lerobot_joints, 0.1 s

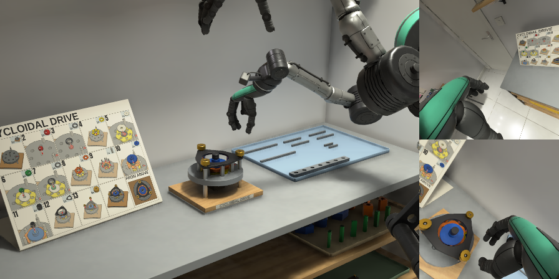R joints 24 37 -14 114 9 -106 63, 487 -337 993, 1 0 -100, 65 -76 1, 30, tips 15 25 124, 24 69 125, 6 69 125, -10 40 66, -21 39 60. L joints 98 27 -38 79 52 -115 30, 540 189 1365, 0 0 -100, -100 0 0, 96, tips 15 12 123, 21 -106 124, 4 -106 125, -13 -107 122, -28 -104 102. Torso joints 329. Base. Camera 624 1385 1572, -2 -94 -34, -100 3 0
{"right_j1.pos": 23.9, "right_j2.pos": 37.1, "right_j3.pos": -13.7, "right_j4.pos": 113.9, "right_j5.pos": 8.8, "right_j6.pos": -106.2, "right_j7.pos": 62.6, "right_grip.pos": 31, "right_thumb_x.pos": 14.6, "right_thumb_y.pos": 24.5, "right_thumb_z.pos": 124.4, "right_index_x.pos": 24.2, "right_index_y.pos": 69.3, "right_index_z.pos": 125.2, "right_middle_x.pos": 6.5, "right_middle_y.pos": 69.4, "right_middle_z.pos": 125.2, "right_ring_x.pos": -9.9, "right_ring_y.pos": 40.1, "right_ring_z.pos": 65.9, "right_little_x.pos": -20.9, "right_little_y.pos": 39.4, "right_little_z.pos": 59.6, "left_j1.pos": 97.8, "left_j2.pos": 26.9, "left_j3.pos": -38.4, "left_j4.pos": 79.4, "left_j5.pos": 51.8, "left_j6.pos": -115.1, "left_j7.pos": 30.3, "left_grip.pos": 100, "left_thumb_x.pos": 15.1, "left_thumb_y.pos": 12.0, "left_thumb_z.pos": 123.1, "left_index_x.pos": 21.1, "left_index_y.pos": -105.7, "left_index_z.pos": 124.2, "left_middle_x.pos": 4.0, "left_middle_y.pos": -106.2, "left_middle_z.pos": 125.3, "left_ring_x.pos": -12.5, "left_ring_y.pos": -106.9, "left_ring_z.pos": 121.5, "left_little_x.pos": -28.1, "left_little_y.pos": -104.4, "left_little_z.pos": 102.2, "t1.pos": 329.3, "forward.pos": 0.0, "left.pos": 0.0, "turn_left.pos": 0.0}

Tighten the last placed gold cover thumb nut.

{"right_j1.pos": 20.3, "right_j2.pos": 41.4, "right_j3.pos": -6.2, "right_j4.pos": 115.8, "right_j5.pos": 13.5, "right_j6.pos": -105.3, "right_j7.pos": 58.9, "right_grip.pos": 31, "right_thumb_x.pos": 14.8, "right_thumb_y.pos": 24.5, "right_thumb_z.pos": 124.5, "right_index_x.pos": 24.2, "right_index_y.pos": 69.3, "right_index_z.pos": 125.2, "right_middle_x.pos": 6.5, "right_middle_y.pos": 69.6, "right_middle_z.pos": 125.2, "right_ring_x.pos": -9.9, "right_ring_y.pos": 40.1, "right_ring_z.pos": 65.4, "right_little_x.pos": -20.6, "right_little_y.pos": 39.4, "right_little_z.pos": 59.6, "left_j1.pos": 97.8, "left_j2.pos": 26.9, "left_j3.pos": -38.4, "left_j4.pos": 79.4, "left_j5.pos": 51.7, "left_j6.pos": -115.1, "left_j7.pos": 30.3, "left_grip.pos": 100, "left_thumb_x.pos": 15.1, "left_thumb_y.pos": 12.0, "left_thumb_z.pos": 123.1, "left_index_x.pos": 21.1, "left_index_y.pos": -105.7, "left_index_z.pos": 124.2, "left_middle_x.pos": 4.0, "left_middle_y.pos": -106.2, "left_middle_z.pos": 125.3, "left_ring_x.pos": -12.5, "left_ring_y.pos": -106.9, "left_ring_z.pos": 121.5, "left_little_x.pos": -28.1, "left_little_y.pos": -104.4, "left_little_z.pos": 102.2, "t1.pos": 329.3, "forward.pos": -0.1, "left.pos": 0.2, "turn_left.pos": 0.0}
